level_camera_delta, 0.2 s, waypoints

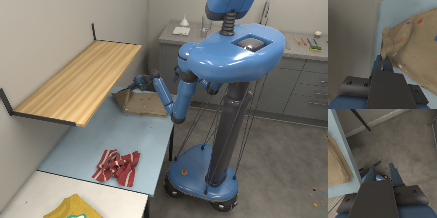R 119 1016 1670, -34 94 4, 35 9 93, 40. L -217 922 1386, -78 60 18, 58 80 -13, 11. Base. Camera 1851, 2 62 78, 100 -2 0

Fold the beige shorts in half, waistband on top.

R503499500500500501500 L503497499500500500495 B462474500
